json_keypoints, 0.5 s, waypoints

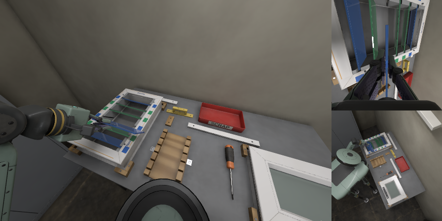R 512 200 170, 58 -29 -76, 70 -31 65, 4. Base. Head -4 44. Camera 238 -6 488, 72 -5 -70, -7 -100 0
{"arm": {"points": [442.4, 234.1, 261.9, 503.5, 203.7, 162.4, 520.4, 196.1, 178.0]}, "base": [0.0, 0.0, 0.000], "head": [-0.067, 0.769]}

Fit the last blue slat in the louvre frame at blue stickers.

{"arm": {"points": [487.0, 299.2, 244.9, 545.7, 260.1, 147.3, 559.7, 253.9, 160.2]}, "base": [0.1, 0.0, 0.000]}
